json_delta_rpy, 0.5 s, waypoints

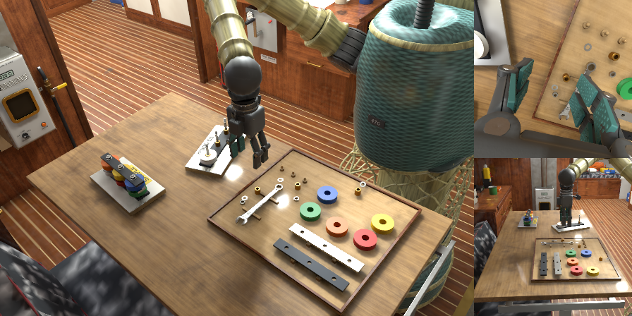R 640 -78 968, 0 -1 -100, -20 98 -2, 64. Camera 1128 587 1653, -43 -63 -64, -78 62 -9

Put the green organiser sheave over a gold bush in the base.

{"arm": {"position": {"x": -28.7, "y": 137.6, "z": -20.0}, "rotation": {"roll": 0.7, "pitch": -0.2, "yaw": -9.6}}}
